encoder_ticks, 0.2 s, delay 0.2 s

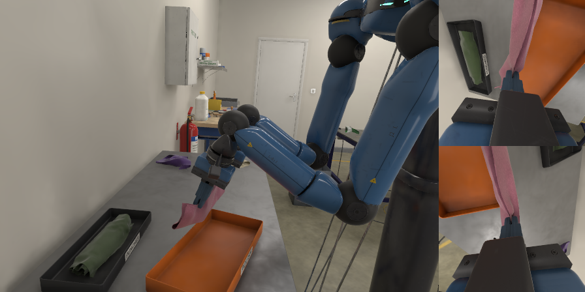R joints -29 6 117 -14 -107 -55, 473 -55 146, 34 -7 -94, 92 -19 35, 3. L joints -13 6 117 0 -103 -89, 508 119 146, 34 -7 -94, -92 19 -35, 3. Torso joints 756. Base. Camera 422 786 469, 6 -97 -24, -100 -8 5
1718,2119,3379,1894,830,1418,3,1900,2118,3380,2043,876,1040,3,756,0,0,2048

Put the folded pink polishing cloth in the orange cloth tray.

1630,2153,3322,1862,822,1535,2,1993,2102,3386,2084,882,926,5,756,0,0,2048
